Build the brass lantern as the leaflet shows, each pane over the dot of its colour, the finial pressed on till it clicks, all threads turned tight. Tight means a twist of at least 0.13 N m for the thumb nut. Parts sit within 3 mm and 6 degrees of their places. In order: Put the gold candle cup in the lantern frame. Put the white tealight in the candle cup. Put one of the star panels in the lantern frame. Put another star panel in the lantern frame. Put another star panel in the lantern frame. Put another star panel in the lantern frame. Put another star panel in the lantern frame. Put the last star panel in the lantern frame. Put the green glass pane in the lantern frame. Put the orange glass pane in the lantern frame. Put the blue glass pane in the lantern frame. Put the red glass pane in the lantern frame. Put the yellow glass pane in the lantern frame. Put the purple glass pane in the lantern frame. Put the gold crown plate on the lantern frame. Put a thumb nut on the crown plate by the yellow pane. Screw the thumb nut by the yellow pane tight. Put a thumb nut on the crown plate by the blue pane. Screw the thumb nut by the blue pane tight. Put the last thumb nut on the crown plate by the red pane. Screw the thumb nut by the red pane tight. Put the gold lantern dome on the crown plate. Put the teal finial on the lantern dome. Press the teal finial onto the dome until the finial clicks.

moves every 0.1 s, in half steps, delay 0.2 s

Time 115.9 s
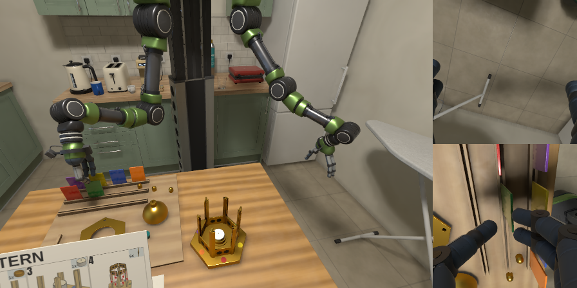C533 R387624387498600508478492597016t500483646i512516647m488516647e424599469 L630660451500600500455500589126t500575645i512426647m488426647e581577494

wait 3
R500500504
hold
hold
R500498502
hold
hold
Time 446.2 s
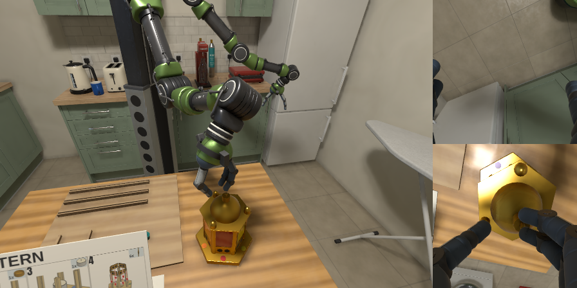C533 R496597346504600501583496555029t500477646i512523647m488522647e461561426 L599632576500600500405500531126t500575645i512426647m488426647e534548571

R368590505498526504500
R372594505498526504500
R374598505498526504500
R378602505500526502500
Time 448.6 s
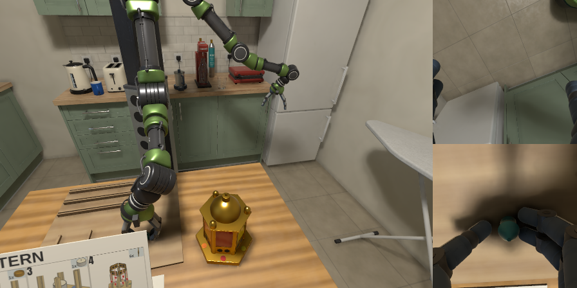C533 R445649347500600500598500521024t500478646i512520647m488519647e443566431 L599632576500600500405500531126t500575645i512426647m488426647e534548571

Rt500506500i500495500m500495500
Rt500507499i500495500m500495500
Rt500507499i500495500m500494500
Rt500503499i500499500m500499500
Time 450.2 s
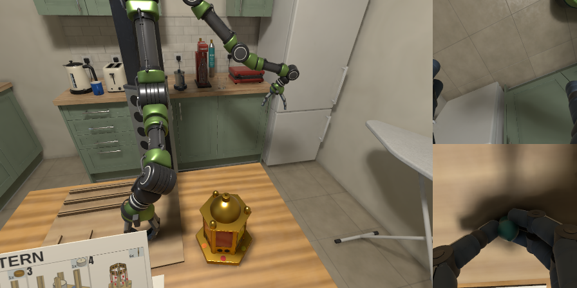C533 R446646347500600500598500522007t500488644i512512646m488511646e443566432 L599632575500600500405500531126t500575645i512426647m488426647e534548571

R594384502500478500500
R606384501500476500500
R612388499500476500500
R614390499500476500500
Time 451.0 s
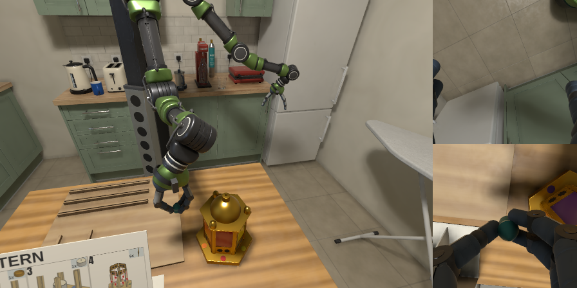C533 R477612346499600500590501544007t500488644i512512646m488511646e453564431 L599632575500600500405500531126t500575645i512426647m488426647e534548571

R626406499500476498500
R624416499500476498500t500514495
R610442501500480500500
R586472500500484500500
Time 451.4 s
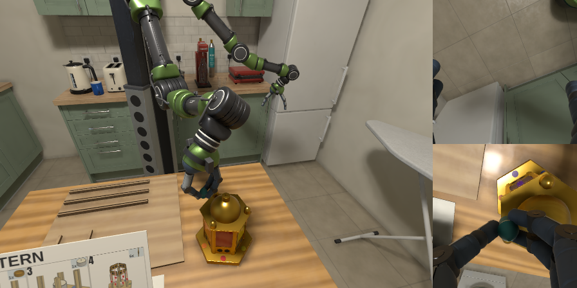C533 R497597346500600500583501555007t500488644i512512646m488511646e463559425 L599632575500600500405500531126t500575645i512426647m488426647e534548571

R554492501
hold
hold
hold
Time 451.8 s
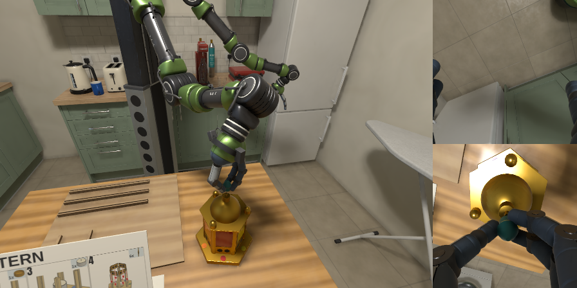C533 R509594346499600500579501561007t500487645i512512646m488511646e470555423 L599632575500600500405500531126t500575645i512426647m488426647e533548571

R498498502500500498500
hold
hold
R494506502502500500500
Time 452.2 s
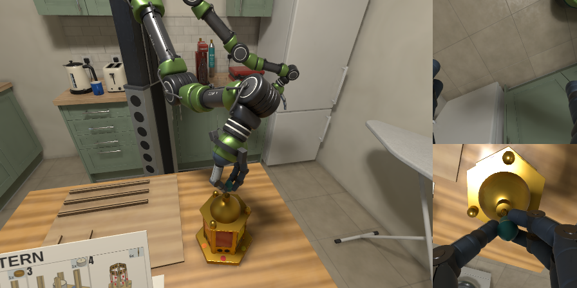C533 R509594346500600500579500561007t500487645i512512646m488511646e470555423 L599632576500600500405500531126t500575645i512426647m488426647e533548571

R490512502504500498500
R488516504
R488514502504500498500
R492512502
R494510502
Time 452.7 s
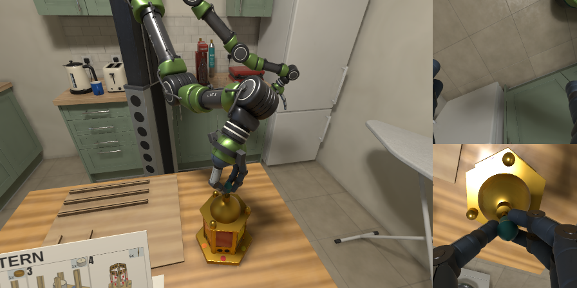C533 R508596346501600502579499561007t500487645i512512646m488511646e469556423 L599632575500600500405500531126t500575645i512426647m488426647e534548571

R498510502
R498510502
R498512502
R498510502
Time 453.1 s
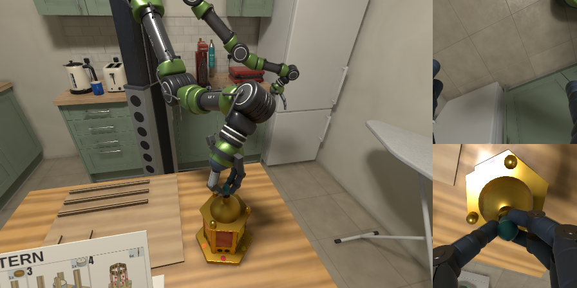C533 R507598346501600502579498561007t500487645i512512646m488511646e468556423 L599632575500600500405500531126t500575645i512426647m488426647e534548571

R498508502
hold
hold
hold
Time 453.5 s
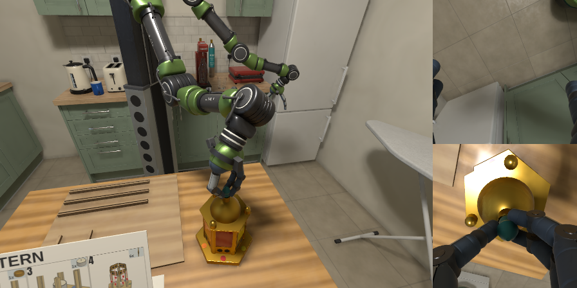C533 R507599346501600502579498561007t500487645i512512646m488511646e468556423 L599632575500600500405500531126t500575645i512426647m488426647e534548571

Rt500507497i500493498m500493498
Rt500501500i500500501m500499500
Rt500499500i500501500m500501500
Rt500497500i500503500m500503500
Rt500497499i500504499m500504499
Rt500494500i500506500m500507500
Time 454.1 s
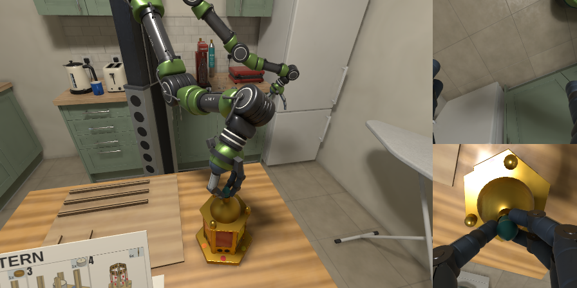C533 R507599346501600502579498561010t500485645i512513646m488512646e468556423 L599632576500600500405500531126t500575645i512426647m488426647e534548571

Ri500505500m500507500
Rm500504501
hold
hold
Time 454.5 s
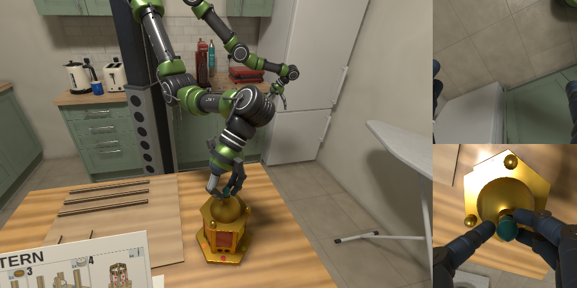C533 R507600346501600503579498561021t500481645i512518646m488518646e468556423 L599632575500600500405500531126t500575645i512426647m488426647e534548571

R498490502498500500500
R496478502496500502500
R496470502494500502500t500505500i500496500m500495500
R496466502
R498472502t500505500i500496500m500495500
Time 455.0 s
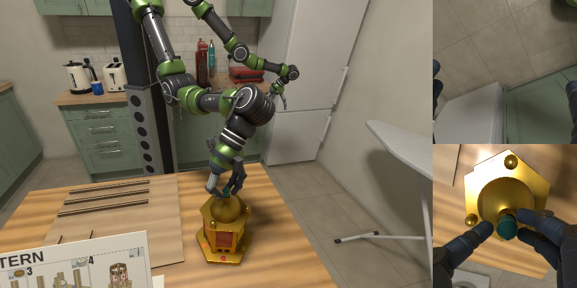C533 R507598346500600501579499561023t500479645i512519646m488519647e468556424 L599632575500600500405500531126t500575645i512426647m488426647e534548571

R498482502t500505500i500496500m500495500
R498492502t500505500i500496500m500495500
Ri500496500
R498500502t500502499i500499500m500497499
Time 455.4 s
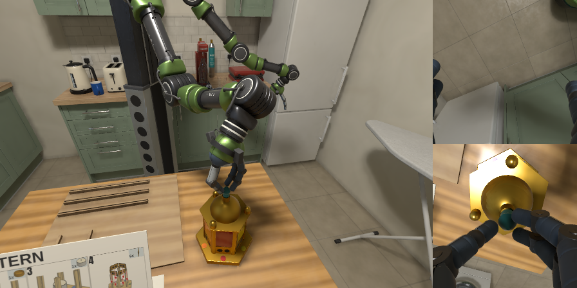C533 R507594346500600500579500561013t500485645i512515646m488514647e468556424 L599632576500600500405500531126t500575645i512426647m488426647e534548571

Rt500507497i500495498m500494497
R498504502t500500501i500498500m500499500
R498508502t500499500i500501500
R496512502t500502499i500499500m500498499
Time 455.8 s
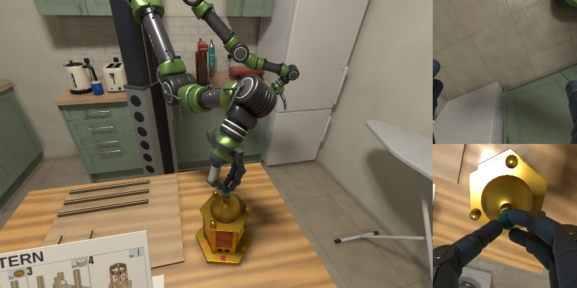C533 R507594346500600500579500561003t500491644i512511646m488510646e468556424 L599632575500600500405500531126t500575645i512426647m488426647e534548571

R496516502i500498499m500497498
R496520502t500503499m500496499
R496524502
R496528500
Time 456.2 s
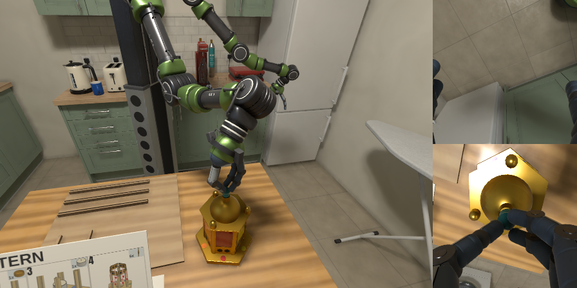C533 R507595346500600499579500561004t500490644i512511646m488510646e468556424 L599632576500600500405500531126t500575645i512426647m488426647e534548571

R496530500
R496530500
hold
hold
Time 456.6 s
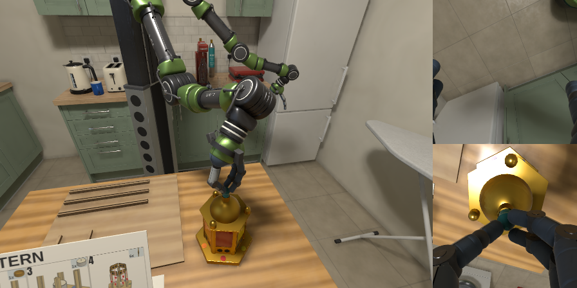C533 R507595346500600499579500561004t500490644i512512645m488510646e468556424 L599632576500600500405500531126t500575645i512426647m488426647e534548571

hold
R496518500
R494506502i500497500
R494498502t500499500i500500501m500500499
R496492502t500492501i500506501m500506500
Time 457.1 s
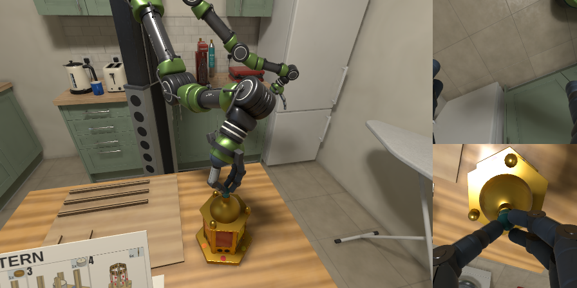C533 R507595346500600499579500561004t500490644i512512646m488511646e469556424 L599632576500600500405500531126t500575645i512426647m488426647e534548571

R496490502t500488502i500510501m500511500
Rt500488502
R496494502t500493501
R496500502
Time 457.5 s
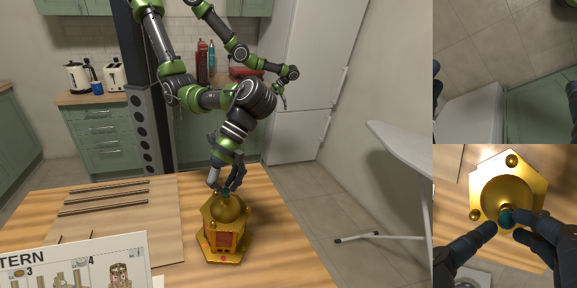C533 R507595346500600500579500561023t500480646i512520647m488519646e468556424 L599632575500600500405500531126t500575645i512426647m488426647e534548571

R498510502
R498516502
R500520502
R498518502
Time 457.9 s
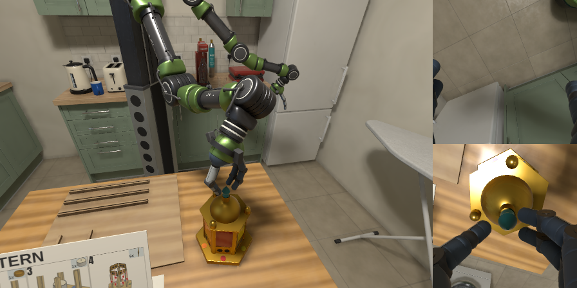C533 R507595346500600500579500561028t500477646i512522647m488522647e468556424 L599632576500600500405500531126t500575645i512426647m488426647e534548571

R498512502
R498506502
hold
Rt500505500i500495500m500496500
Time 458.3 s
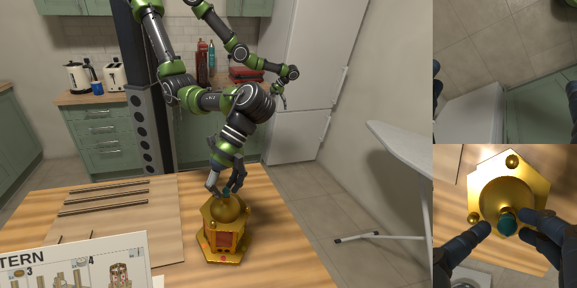C533 R507598346500600500579500561028t500477646i512522647m488522647e468557424 L599632575500600500405500531126t500575645i512426647m488426647e534548571

Rt500506500i500494500m500495500
Rt500506500i500494500m500495500
Rt500506500i500494500m500495500
Rt500506500i500494500m500495500
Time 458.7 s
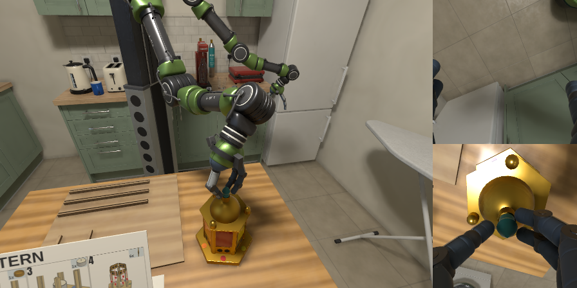C533 R507598346500600500579500561018t500482646i512517647m488518647e468557424 L599632575500600500405500531126t500575645i512426647m488426647e534548571

Rt500501500i500497500m500495500
Rt500503498i500497498m500498499
Rt500508496i500493497m500495498
Rt500514495i500490496m500492497
Rt500515494i500489496m500491496
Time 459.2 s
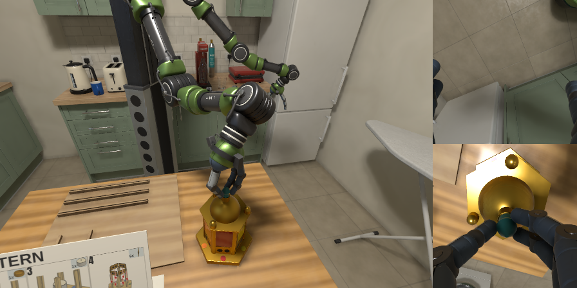C533 R507598346500600500579500561013t500484646i512514647m488515647e468557424 L599632576500600500405500531126t500575645i512426647m488426647e534548571

Rt500513495
R498496502
R498494502
R498492502m500491497
R498490502
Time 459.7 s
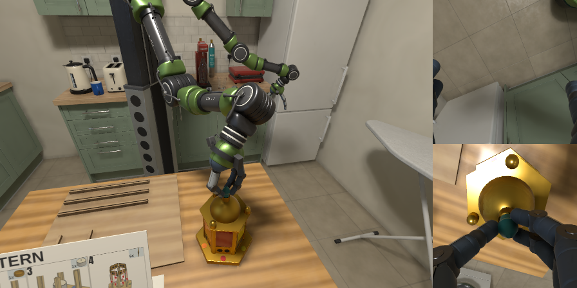C533 R507598346500600500579500561011t500486645i512514647m488514646e468557424 L599632575500600500405500531126t500575645i512426647m488426647e534548571

hold
hold
hold
hold
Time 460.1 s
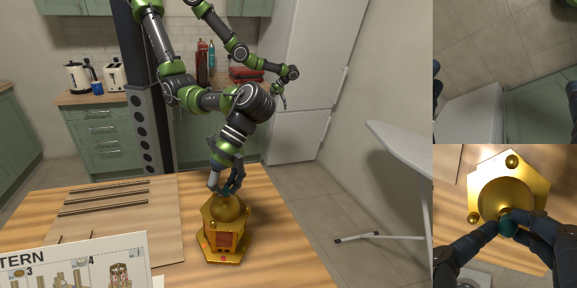C533 R507598346500600500579500561011t500486645i512514647m488514646e468557424 L599632575500600500405500531126t500575645i512426647m488426647e534548571

R498498502
R498500502
R498502502
R498502502t500509497i500491497m500493498
Rt500503499i500497499m500498499
Rt500499500i500501500m500501500
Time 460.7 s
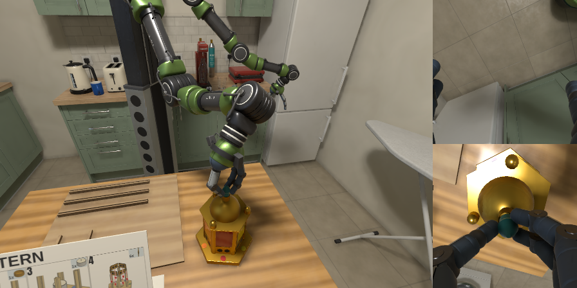C533 R507598346500600500579500561011t500486645i512514647m488514646e468557424 L599632575500600500405500531126t500575645i512426647m488426647e534548571

Rt500498500i500502500m500502500
Rt500497500i500503500m500503500
Rt500496500i500504500m500504500
Rt500493500i500508500m500508500
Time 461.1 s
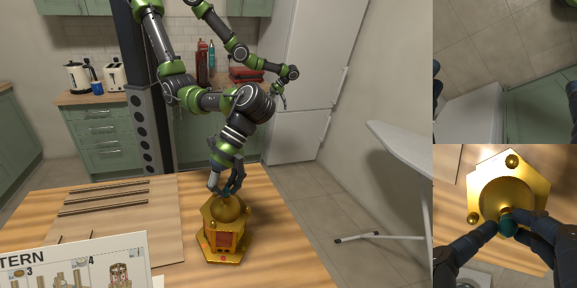C533 R507598346500600500579500561016t500484646i512516647m488516647e468557424 L599632575500600500405500531126t500575645i512426647m488426647e534548571

Ri500506500m500506500
Rt500496500m500503500
Ri500501499
R498496502t500499500
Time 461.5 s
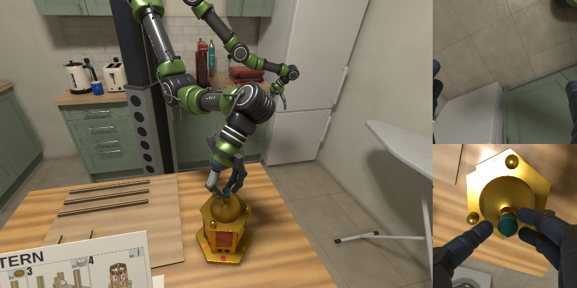C533 R507598346500600500579500561029t500477646i512523647m488523647e468557424 L599632576500600500405500531126t500575645i512426647m488426647e534548571

R498474502
R494450500t500496500i500503500m500503500
R480430491t500488500i500512500m500512500
R461420481t500481500i500519500m500519500
R441416468t500484500
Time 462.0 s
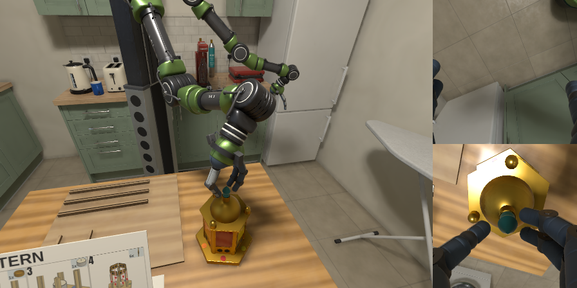C533 R507594346500600500579500561033t500474646i512525646m488525647e468556424 L599632575500600500405500531126t500575645i512426647m488426647e534548571

R429416462
R427424460
R437436468m500502500
R457456479
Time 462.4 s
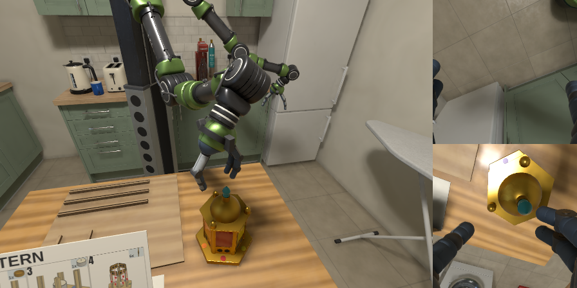C533 R500583342500600500579500561067t500457646i512541646m488541647e467555420 L599632576500600500405500531126t500575645i512426647m488426647e534548571

R478476491500500500500
hold
hold
hold
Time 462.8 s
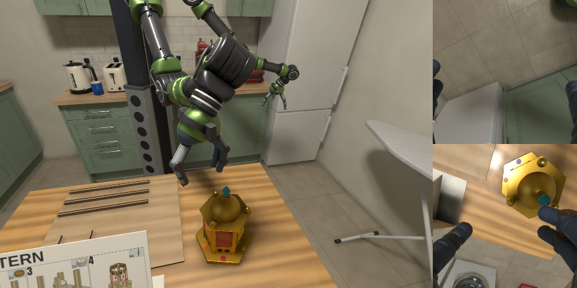C533 R492575338500600500579500561069t500456646i512542646m488542647e465553416 L599632575500600500405500531126t500575645i512426647m488426647e534548571

hold
hold
hold
hold
